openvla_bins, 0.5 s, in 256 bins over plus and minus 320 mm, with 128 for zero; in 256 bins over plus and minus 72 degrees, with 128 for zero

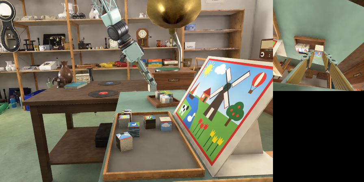R 85 -53 1032, 54 79 29, -19 -21 96, 39. Camera 307, -3 -97 -24

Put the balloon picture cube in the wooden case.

128 128 129 128 127 128 1
